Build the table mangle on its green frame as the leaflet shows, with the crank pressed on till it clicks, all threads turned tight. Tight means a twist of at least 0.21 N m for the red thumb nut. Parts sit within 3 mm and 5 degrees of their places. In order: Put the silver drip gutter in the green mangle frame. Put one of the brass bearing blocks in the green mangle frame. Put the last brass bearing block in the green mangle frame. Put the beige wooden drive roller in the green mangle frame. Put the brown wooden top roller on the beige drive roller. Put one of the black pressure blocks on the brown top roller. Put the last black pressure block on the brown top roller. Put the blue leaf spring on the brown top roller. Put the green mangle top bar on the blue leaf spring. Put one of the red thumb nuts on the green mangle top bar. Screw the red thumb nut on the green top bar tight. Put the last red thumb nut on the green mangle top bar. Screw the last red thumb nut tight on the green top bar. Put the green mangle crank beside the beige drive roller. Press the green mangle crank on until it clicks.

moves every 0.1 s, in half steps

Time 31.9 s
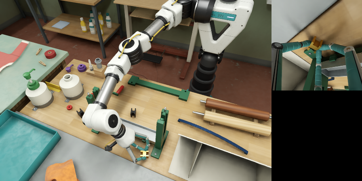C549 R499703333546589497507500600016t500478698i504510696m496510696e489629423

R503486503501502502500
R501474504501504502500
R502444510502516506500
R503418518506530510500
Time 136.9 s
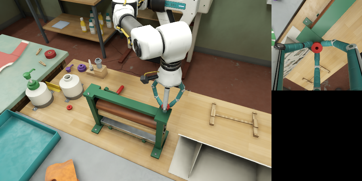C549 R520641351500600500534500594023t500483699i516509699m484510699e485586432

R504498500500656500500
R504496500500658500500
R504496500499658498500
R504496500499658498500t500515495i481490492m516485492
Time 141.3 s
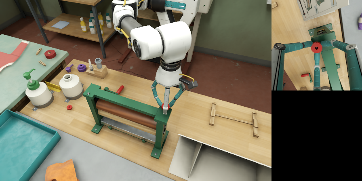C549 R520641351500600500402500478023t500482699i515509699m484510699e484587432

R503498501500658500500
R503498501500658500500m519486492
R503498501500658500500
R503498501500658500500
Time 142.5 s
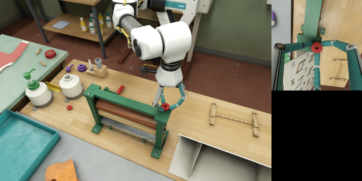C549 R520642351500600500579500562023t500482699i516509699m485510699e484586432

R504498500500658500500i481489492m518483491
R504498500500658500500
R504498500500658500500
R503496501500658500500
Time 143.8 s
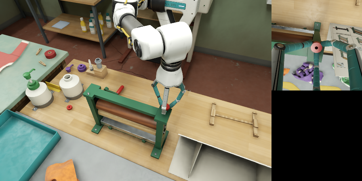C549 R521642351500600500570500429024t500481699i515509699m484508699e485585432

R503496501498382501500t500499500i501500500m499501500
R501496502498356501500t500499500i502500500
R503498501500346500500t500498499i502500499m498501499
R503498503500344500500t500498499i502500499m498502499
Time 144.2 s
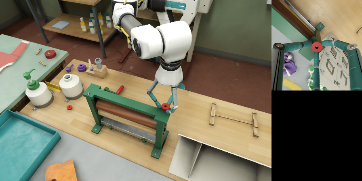C549 R520641351500600499600500494029t500479700i518511699m482509699e484585432

R503500503500342500500t500496500i504502500m496503500
R503498503498342501500
R503498501499342503500
R503498501499344503500t500499500
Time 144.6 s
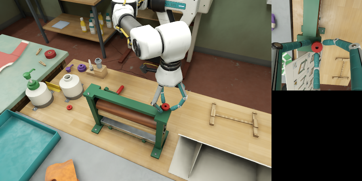C549 R520641351501600499567500574037t500475699i522513699m478512699e484586432

R505498502501344502500m499501500
R503498503500344500500
R503498503500342500500
R501498502498342501500
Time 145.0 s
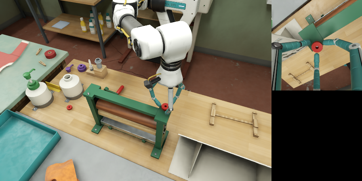C549 R521641351500600500484500599038t500474699i522513699m478513699e485586432

R503498501498342501500
R503498501498344501500
R503500503500344500500
R503500503501342502500
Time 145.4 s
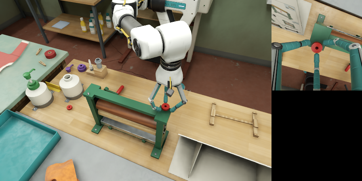C549 R520641351500600499413501550038t500474699i522513699m477513699e484586432

R503498503501342502500
R503498501500342500500
R503498501500344500500
R503498501500344500500
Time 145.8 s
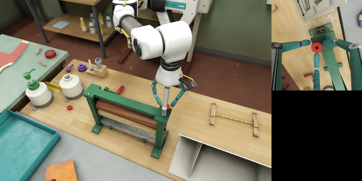C549 R520641351500600500407500463038t500474699i522513699m477513699e485587432

R503500501498342501500t500505500i497498500m504498500
R503500501498342501500
R503500501500396500500t500505500
R503500503500492500500t500505500i497498500m504498500
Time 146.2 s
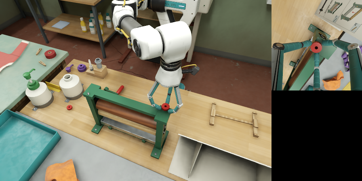C549 R520641351500600499466500406030t500479700i519511699m481511699e484587432

R503498503500580500500t500501500i497498501
R503498501500632500500t500499500i497498501m504498501
R503498501500650500500t500504499i497499499m503497499
R504498500500656500500t500512497i490495496m509493496
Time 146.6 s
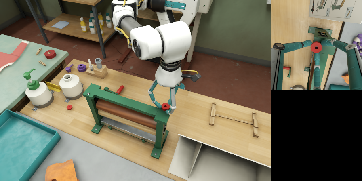C549 R520641351500600500421500439027t500479700i517509700m484511700e484587432

R505498502500658500500t500518494i483491492m516488492
R503498503500658500500t500518494i482489493m519485492
R503498503500658500500m518484492
R503498503500658500500i483489493m517483492
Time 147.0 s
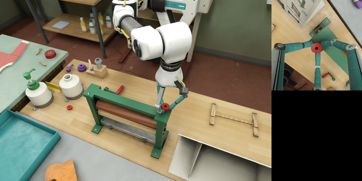C549 R520642351500600500403500523024t500482699i515509699m485512699e484587432

R503498503500658500500
R503498503500656500500m517482492
R505498502500656500500
R505498502500656500500
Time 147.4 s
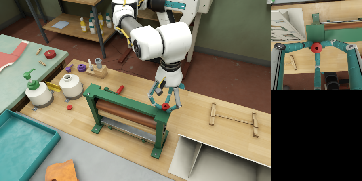C549 R520642351500600500457500590024t500482699i515509699m485512699e484586432

R505498502500658500500
R504498500500658500500m516481492
R504498500500658500500
R504498500500658500500
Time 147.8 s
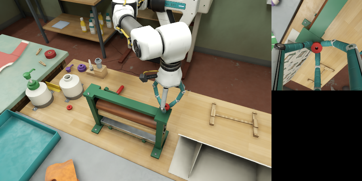C549 R520642351500600500544500590024t500482699i516509699m485512699e485586432

R504498500500658500500
R504498500500658500500t500516495i482490493m515480492
R504498499500658500500
R504498499500656500500
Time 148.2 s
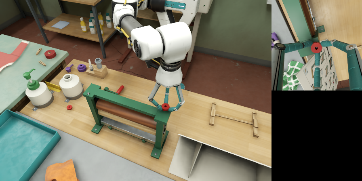C549 R520642352500600500598500521024t500481699i515509698m485511699e485586432

R502498499500656500500
R502498499500658500500
R502498499498632501500
R500496500498584501500
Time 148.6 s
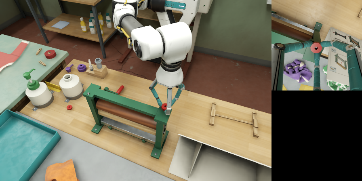C549 R521642351500600500585500447024t500481699i515509698m484510699e485586432

R500496500i484490494
hold
hold
hold
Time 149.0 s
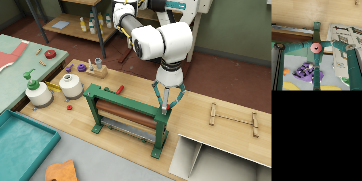C549 R521642351500600500568500427024t500481699i515509698m484510699e484585432

R500496500500450500500t500513496i488492495m513487494
R500496500500400500500t500504499i496497499m504495499
R500496500500360500500t500499500i501500500m500501500
R500496500498346501500t500499500m499501500
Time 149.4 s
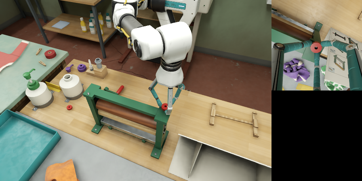C549 R521642351500600500587500451025t500480699i515509699m484510699e485586432

R500496500498342501500t500499500i501501500m498501500
R503498501498342501500t500498500i501500500m497501500
R503498503499342503500t500496500i504501500m496502500
R503498503499342503500i505501500m496502500
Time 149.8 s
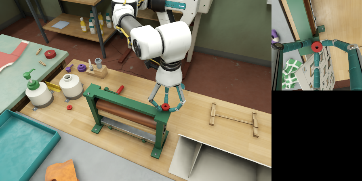C549 R520641351501600499588500548032t500477700i519511699m480512699e484586432

R503498503501342502500
R503498503501344502500
R503498501500344500500
R503498501500344500500
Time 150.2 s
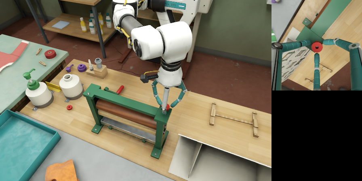C549 R521641351500600500518500598038t500475700i523513699m478513699e485586432

R501498502500342500500
R503498503498342501500
R503498501498342501500
R503498501498344501500
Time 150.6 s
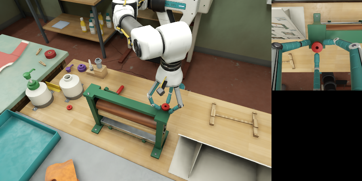C549 R521641351500600500434501575038t500475700i523513699m478513699e484586432

R503500501500344500500
R503500503501342502500
R503500503501342502500
R503498503498342501500
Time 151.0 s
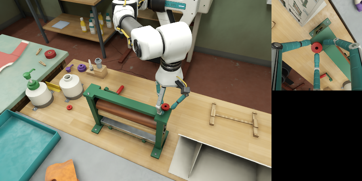C549 R520642351500600500400500495038t500475700i523513699m478513699e485587432

R503498501500344500500
R503498501500344500500t500503500i498499500m502498500
R503500501500344500500t500505500i496498500m504497500
R503500503500358500500t500505500i496498500
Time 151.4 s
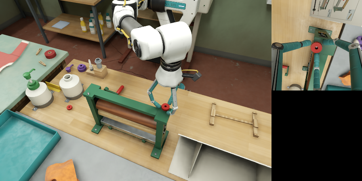C549 R521642351500600500441500419033t500478699i521512699m480511699e485587432

R503500501500442500500t500505500i496498500m504498500
R503498501500538500500t500501500i496498500m504498500
R503498501500612500500t500501500i499500500m501500500
R503498501500644500500t500507498i494497498m507495498
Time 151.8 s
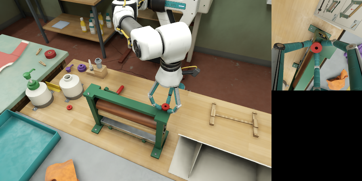C549 R520642351501600500445500417028t500479700i517510699m482511700e485587432

R503498503500654500500t500513496i487493495m514491495
R503498503500656500500t500518494i480489492m520487491
R503498501500658500500
R503498501500658500500t500515495m519486492
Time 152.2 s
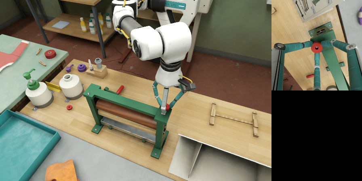C549 R520642351500600500402500479024t500482699i516509699m484510699e484587432

R503498501500658500500m518486492
R503498501500658500500
R503498501500658500500
R505498502500656500500
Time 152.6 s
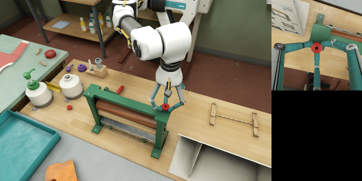C549 R520642351500600500430500572023t500482699i515509699m484510699e484587432

R505498502500656500500
R505498502500656500500
R504498500500658500500
R504498500500658500500
